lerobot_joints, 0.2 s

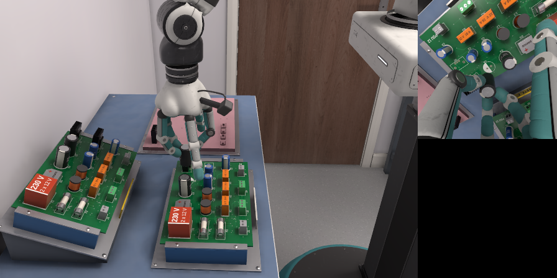R joints -21 39 107 1 34 19, 541 186 104, 1 1 -100, 100 3 1, 19, tips 0 -18 146, 100 -32 140, 11 14 146, -10 14 146, -89 -29 145. Torso joints 816. Base. Camera 454 846 516, 5 -86 -51, -100 -5 -1
{"j1.pos": -20.8, "j2.pos": 38.9, "j3.pos": 106.8, "j4.pos": 0.6, "j5.pos": 33.7, "j6.pos": 18.5, "grip.pos": 12, "thumb_x.pos": 0.0, "thumb_y.pos": -18.2, "thumb_z.pos": 146.1, "index_x.pos": 99.8, "index_y.pos": -32.4, "index_z.pos": 140.1, "middle_x.pos": 10.6, "middle_y.pos": 14.5, "middle_z.pos": 146.3, "ring_x.pos": -9.9, "ring_y.pos": 13.7, "ring_z.pos": 146.2, "little_x.pos": -89.5, "little_y.pos": -29.4, "little_z.pos": 145.2, "t1.pos": 815.8, "forward.pos": 0.0, "left.pos": 0.0, "turn_left.pos": 0.0}

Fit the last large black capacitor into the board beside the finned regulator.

{"j1.pos": -21.4, "j2.pos": 42.5, "j3.pos": 106.0, "j4.pos": 1.3, "j5.pos": 30.8, "j6.pos": 18.4, "grip.pos": 3, "thumb_x.pos": 0.0, "thumb_y.pos": -4.2, "thumb_z.pos": 138.2, "index_x.pos": 99.8, "index_y.pos": -32.3, "index_z.pos": 140.3, "middle_x.pos": 3.5, "middle_y.pos": 2.8, "middle_z.pos": 139.4, "ring_x.pos": -4.0, "ring_y.pos": 4.0, "ring_z.pos": 140.1, "little_x.pos": -89.4, "little_y.pos": -29.5, "little_z.pos": 145.2, "t1.pos": 815.9, "forward.pos": 0.0, "left.pos": -0.2, "turn_left.pos": 0.0}
